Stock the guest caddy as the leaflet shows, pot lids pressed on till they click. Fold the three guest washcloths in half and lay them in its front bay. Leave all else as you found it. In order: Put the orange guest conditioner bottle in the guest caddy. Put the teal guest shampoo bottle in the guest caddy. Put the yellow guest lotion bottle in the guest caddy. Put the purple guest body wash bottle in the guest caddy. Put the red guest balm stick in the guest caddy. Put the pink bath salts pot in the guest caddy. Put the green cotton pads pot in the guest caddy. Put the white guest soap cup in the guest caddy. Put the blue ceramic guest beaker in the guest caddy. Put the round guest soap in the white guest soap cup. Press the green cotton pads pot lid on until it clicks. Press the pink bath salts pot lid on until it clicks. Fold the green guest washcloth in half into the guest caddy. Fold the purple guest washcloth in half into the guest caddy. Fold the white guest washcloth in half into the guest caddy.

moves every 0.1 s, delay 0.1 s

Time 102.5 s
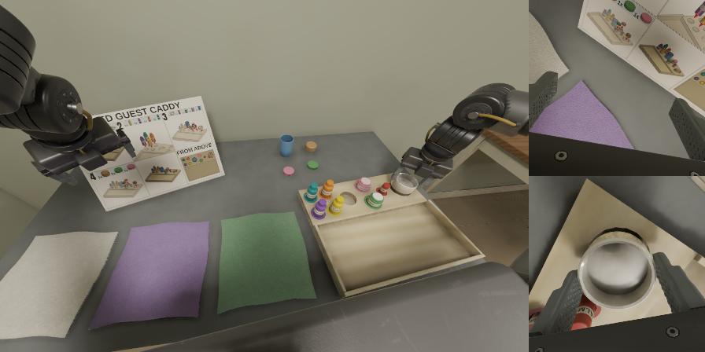C548 R624624350505599509584501446069e647543291 L408576323465587534569500572110e388486271 E489549

R500505500
R500505500
R499505500
R499505499
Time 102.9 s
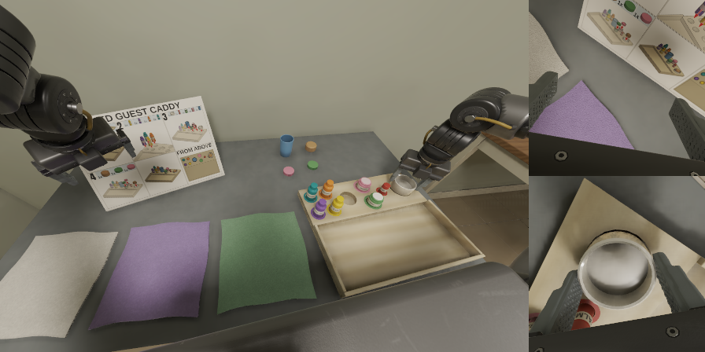C548 R624627350505599509584500446069e647544292 L408576323465587534569500572110e388486271 E489549

R500505499
R500505499
R500505500
R500505500
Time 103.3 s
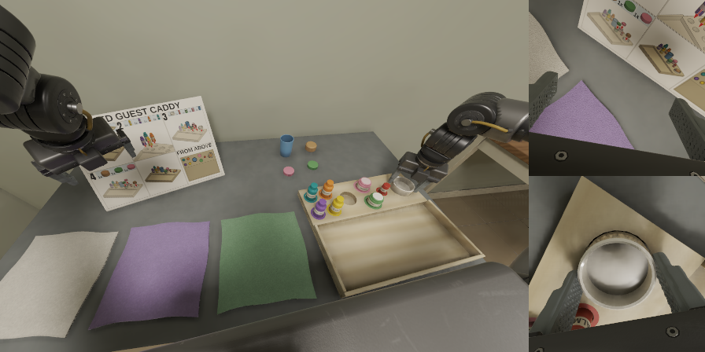C548 R624629350505599509584500446069e647545292 L408576323465587534569500572110e388486271 E489549

R500505500
R500505500
R500505500
R500499500
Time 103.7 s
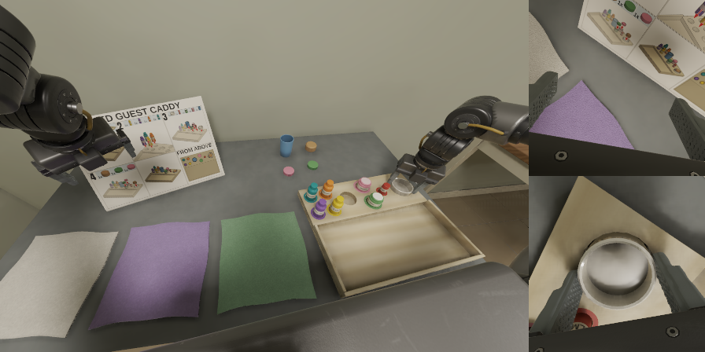C548 R624631350506599509584500446069e647545293 L408576323465587534569500572110e388486271 E489549

hold
hold
hold
hold
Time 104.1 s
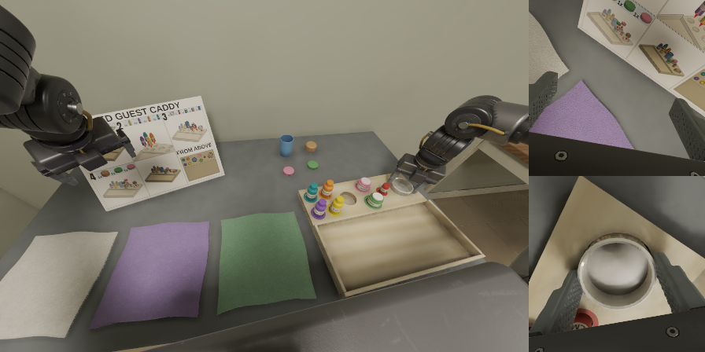C549 R624630350505599509584500446069e647545292 L408576323465587534569500572110e388486271 E489549

hold
R500500500500500500512
hold
hold
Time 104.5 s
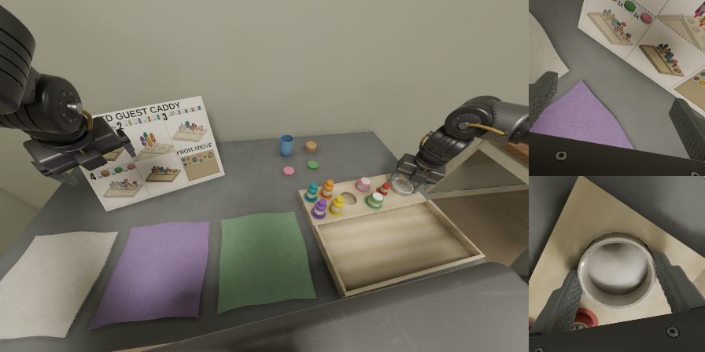C549 R624631350505599509584501446069e647545292 L408576323465587534569500572110e388486271 E489549

hold
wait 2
R500494500
R499488500
R497480501
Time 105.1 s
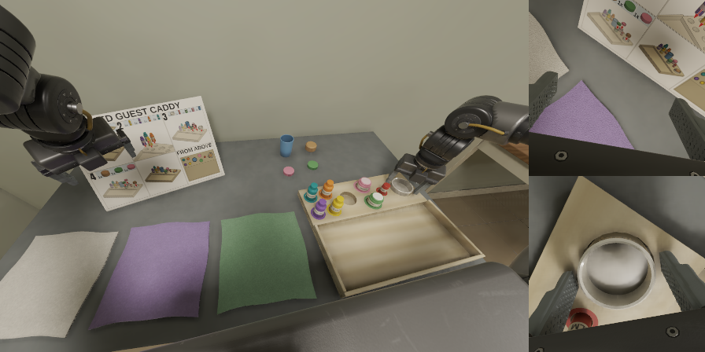C549 R624629350505599509584501446081e647545292 L408576323465587534569500572110e388486271 E489549

R493474503
R484471508
R474472514e485478520
R467479518499496500500e480475526
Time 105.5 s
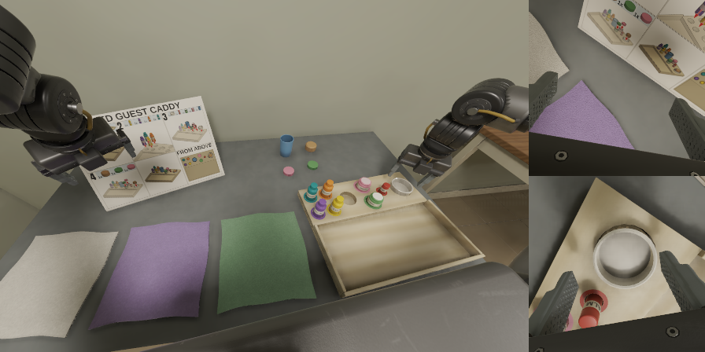C548 R620619352505599510584501446081e644540296 L408576323465587534569500572110e388486271 E489549

R463486520500493500500e477478528
R461494521500491500500
R460497521500490500500
R459498522500490500500
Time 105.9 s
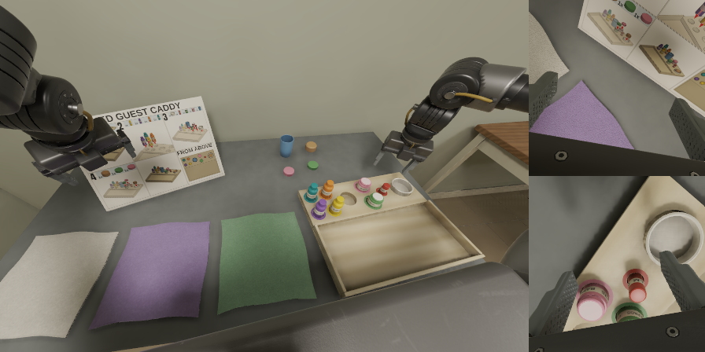C548 R605614361505599510589500455081e634532308 L408576323465587534569500572110e388486271 E489549

R458498522500490500500
R459498522500490500500
R460498522500490500500
R460498521500490500500
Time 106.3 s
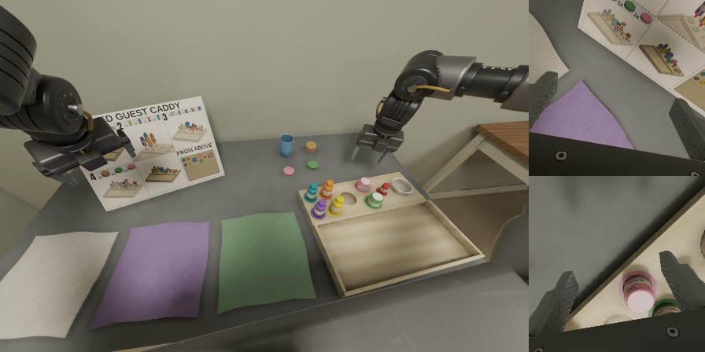C548 R588613370504599510595500468081e621530319 L408576323465587534569500572110e388486271 E489549

R459498521500490500497e465494523
R459498522500490501500e463492521
R459498522500490500500e462494520
R459497522500490500500
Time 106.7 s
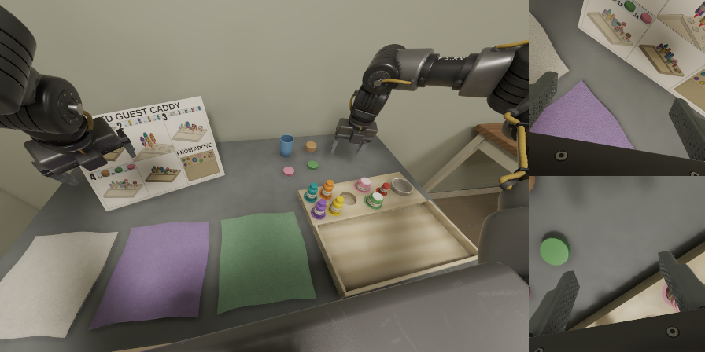C548 R571612379502600510598500482078e606527329 L408576323465587534569500572110e388486271 E489549

R459498522501489500500
R459498521501490500500
R459498521500490500500
R459497522500490500500
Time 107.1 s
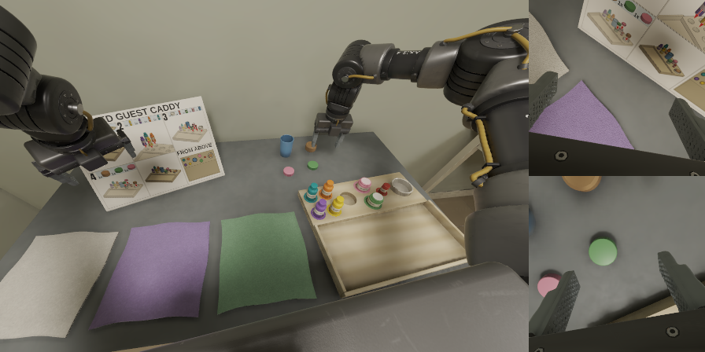C549 R554612388501599510600500496078e588527336 L408576323465587534569500572110e388486271 E489549

R460498522500490500500
R459498522501490500500
R460498521501490500497
R464498519500491500497
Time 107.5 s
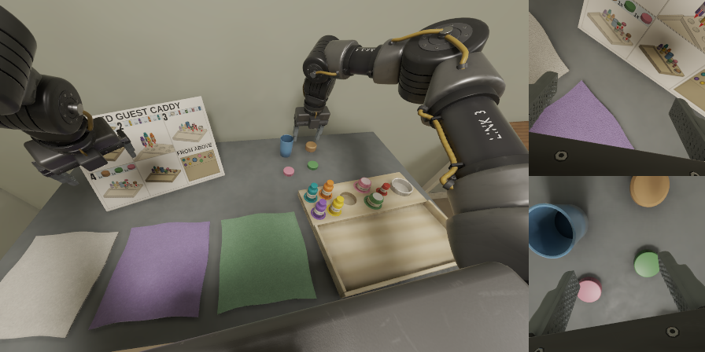C549 R537611397499599510599500511078e568529340 L408576323465587534569500572110e388486271 E489549

R470498516500493500500
R478499512501495500500
R485500508501496500500
R493499504
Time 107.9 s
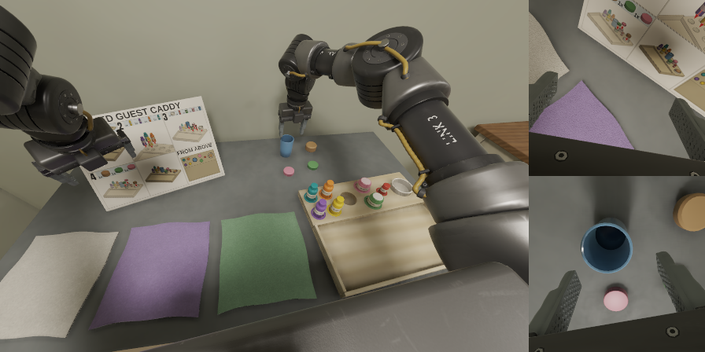C549 R526611403498599510598500520075e553532340 L408576323465587534569500572110e389486271 E489549

hold
hold
hold
R500503501
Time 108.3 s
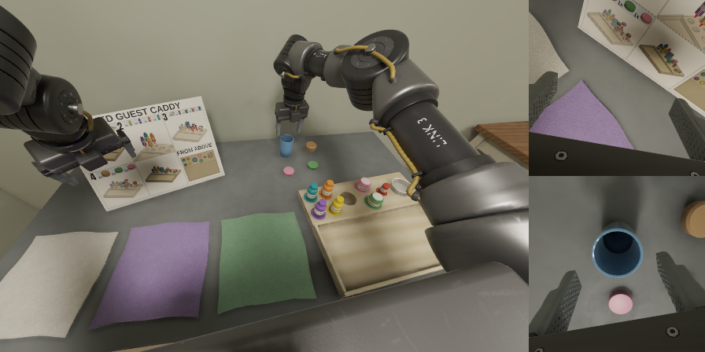C548 R525610404498599510598500522075e551532340 L408576323465587534569500572110e388486271 E489549

R500507501
R500513502
R500518503
R500523503
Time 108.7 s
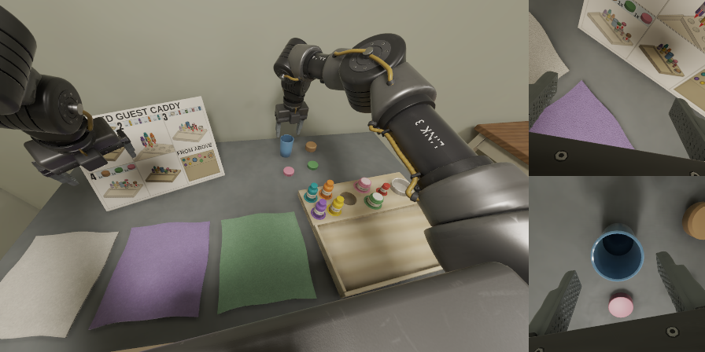C548 R525614404498599510598500521075e550536340 L408576323465587534569500572110e388486271 E489549

R499525503
R499524503500500501500
R499520503
R500515503
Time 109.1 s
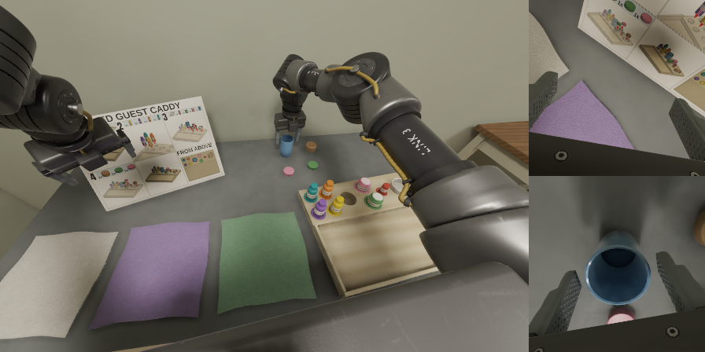C549 R524624405497599510598500522075e549543341 L408576323465587534569500572110e388486271 E489549

R500511501
hold
R500501500
hold
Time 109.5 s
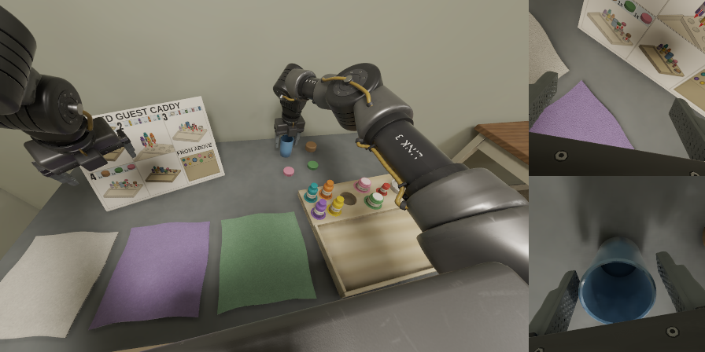C548 R524628406497599510598501522075e548545341 L408576323465587534569500572110e388486271 E489549

hold
hold
R500500500500500500493
hold
R500500500500500500493
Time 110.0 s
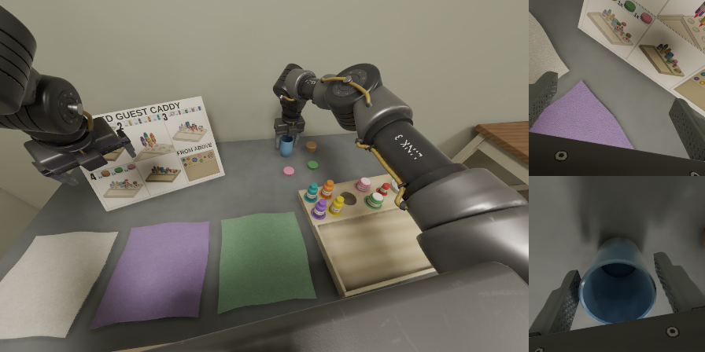C548 R524628406497599510598501522068e548545341 L408576323465587534569500572110e388486271 E489549

R500500499500500500493
R500500499500500500493
R501500500500500500493
R501499500500500500493
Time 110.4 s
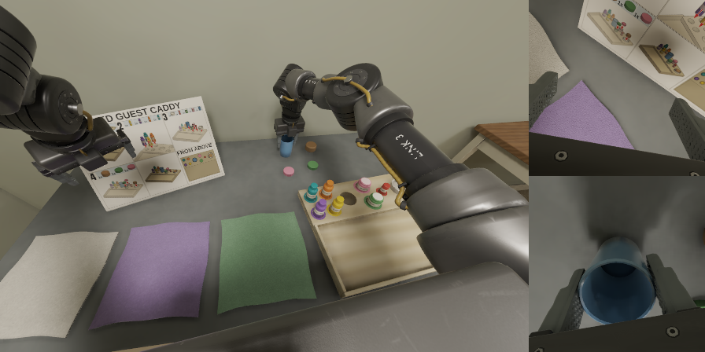C548 R524628406497599510598501522057e548545341 L408576323465587534569500572110e388486271 E489549

hold
R500499500501500500493
hold
R500500500500500500500
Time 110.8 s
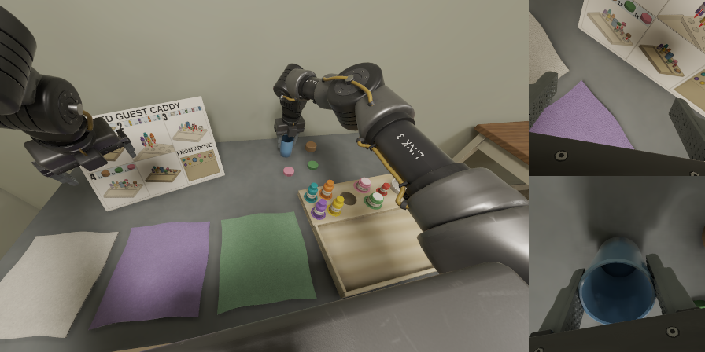C548 R525628406497599511598500522056e549544341 L408576323465587534569500572110e388486271 E489549

hold
hold
hold
R500494500
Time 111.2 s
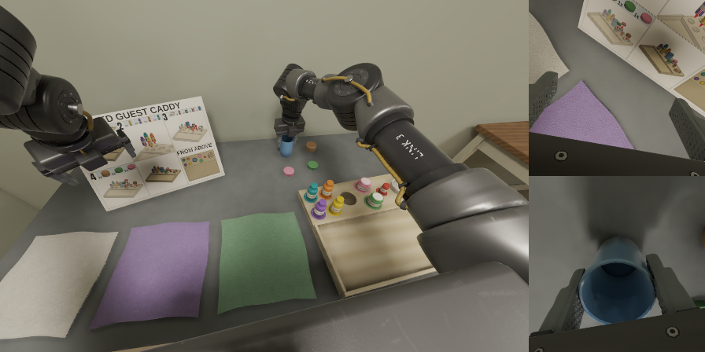C548 R525628406497599510598500522056e549545341 L408576323465587534569500572110e388486271 E489549

R500487499
R501477498
R503470497
R507467493
